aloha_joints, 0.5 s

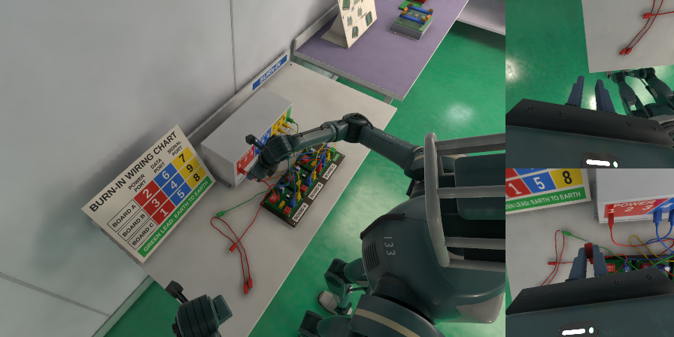R joints 71 26 -70 95 54 -88 57, 553 -74 204, 41 8 -91, 10 -99 -4, 13. L joints 77 81 -60 115 95 -102 12, 381 380 292, 8 -3 -100, -38 -92 0, 22. Torso joints 461. Base. Camera 251 398 1055, 30 -48 -82, -84 -54 1
[1.352, 1.413, -1.050, 2.009, 1.652, -1.779, 0.205, 0.20, 1.243, 0.452, -1.214, 1.665, 0.945, -1.533, 1.003, 0.12, 0.461, 0.000, 0.000, 0.000]

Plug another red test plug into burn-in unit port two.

[1.352, 1.414, -1.050, 2.008, 1.651, -1.779, 0.204, 0.20, 1.103, 0.607, -1.290, 1.627, 0.725, -1.312, 1.081, 0.00, 0.461, 0.000, 0.000, 0.000]
